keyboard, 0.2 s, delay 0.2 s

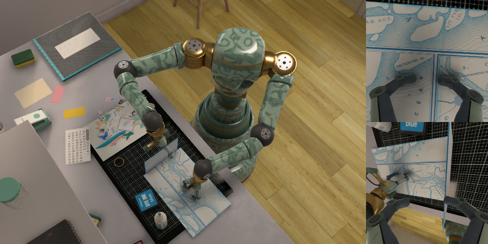R -61 1236 556, 22 94 -26, -60 34 72, 43, tips 0 -28 85, 0 26 85. L 28 1358 439, -27 94 -22, -63 0 78, 26, tips 0 18 84, 0 -18 85. Camera 1364, 0 87 49, 100 0 0

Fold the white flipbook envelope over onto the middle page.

R> a4 f5 w5 i1 e1 j5 x12 index 0 -4 -1 L> d3 r11 s2 x1 index 0 0 -2
